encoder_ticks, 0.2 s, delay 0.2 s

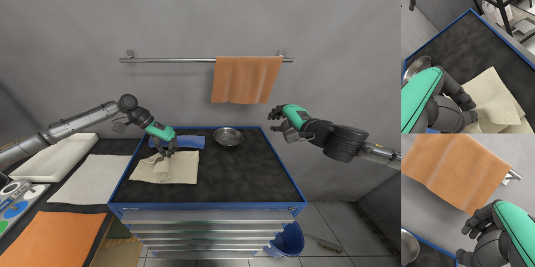R joints 62 88 -68 131 7 -37 89, 519 -269 307, 64 13 -76, 76 1 65, 24, tips 15 28 124, 21 66 126, 4 67 125, -12 66 121, -28 68 110. L joints 74 49 -73 92 111 -74 -52, 457 126 202, -9 0 -100, 2 100 0, 0, tips 13 -36 125, 17 -52 126, 4 -51 125, -13 -47 122, -28 -49 110. Torso joints 360. Base. Head 0 36. Camera 100 0 580, 79 0 -61, 0 -100 0
2748,3045,1269,3536,2123,1627,3056,24,15,28,124,21,66,126,4,67,125,-12,66,121,-28,68,110,2894,2608,1217,3097,3307,1208,1458,0,13,-36,125,17,-52,126,4,-51,125,-13,-47,122,-28,-49,110,360,0,0,2048,2047,2458

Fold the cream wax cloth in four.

2748,3045,1269,3536,2123,1627,3056,24,14,28,125,21,67,126,4,67,125,-12,66,121,-27,68,110,2886,2640,1233,3087,3323,1182,1421,0,18,-62,115,19,-37,120,4,-45,122,-13,-47,122,-28,-49,110,361,0,0,2048,2046,2458
